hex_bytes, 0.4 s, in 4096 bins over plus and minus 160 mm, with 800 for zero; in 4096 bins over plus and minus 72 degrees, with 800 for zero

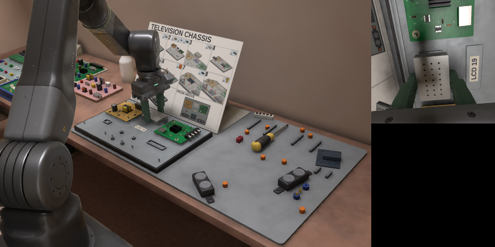R -138 611 1117, 0 100 0, -68 0 -73, 46. Base. Camera 1355, -4 50 86, 100 7 0

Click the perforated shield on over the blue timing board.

80A8118B4800800800ACB800800800
